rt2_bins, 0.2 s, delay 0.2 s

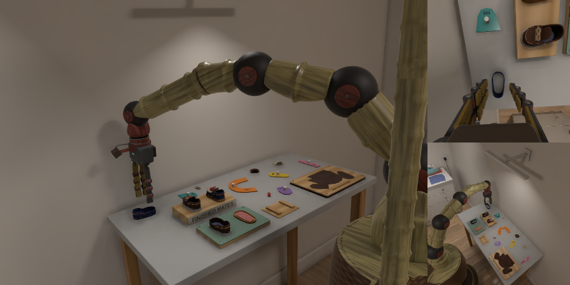R 723 358 80, 3 2 -100, -100 4 -3, 54. Base. Camera -266 742 559, 79 -54 -29, -58 -81 -7

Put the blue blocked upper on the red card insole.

0 128 128 126 128 128 128 151 128 128 128
